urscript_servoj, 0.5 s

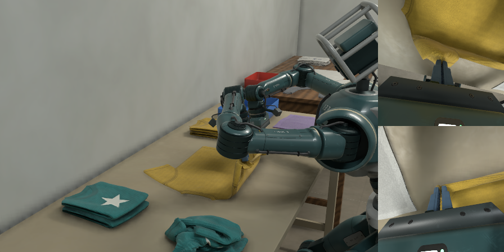R joints 102 38 -100 111 -70 88 -110, 371 -130 59, -22 0 -98, 0 100 0, 6. L joints 96 41 -83 113 111 -101 80, 355 136 111, -22 -1 -98, 9 -100 -1, 3. Torso joints 244. Base. Camera -97 1527 676, 41 -86 -30, -90 -43 0
servoj([1.7830, 0.6707, -1.7507, 1.9326, -1.2255, 1.5430, -1.9136]) # right
rq_move(240) # right
servoj([1.6742, 0.7125, -1.4452, 1.9767, 1.9373, -1.7643, 1.4028]) # left
rq_move(248) # left
set_torso([0.244])
set_base([0.000, 0.000, 0.0000])

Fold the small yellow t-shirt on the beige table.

servoj([1.7508, 0.6069, -1.7476, 1.7467, -1.1416, 1.6239, -2.0269]) # right
rq_move(237) # right
servoj([1.7293, 0.5716, -1.5767, 1.6697, 1.9856, -1.8384, 0.9872]) # left
rq_move(253) # left
set_torso([0.242])
